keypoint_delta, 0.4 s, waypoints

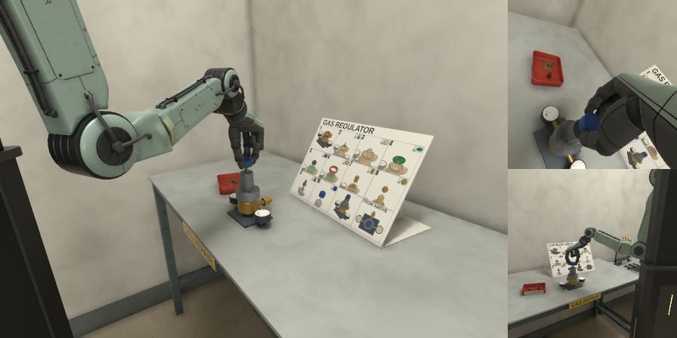R -39 248 849, 0 100 0, 46 0 89, 30, tips 19 31 148, 31 80 150, 8 80 149, -13 50 70. Base. Camera 1235, -2 31 95, 100 6 0

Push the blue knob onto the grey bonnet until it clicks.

R500515499506501512492501486t503532490i497485496m500486494r500502498 B500500500
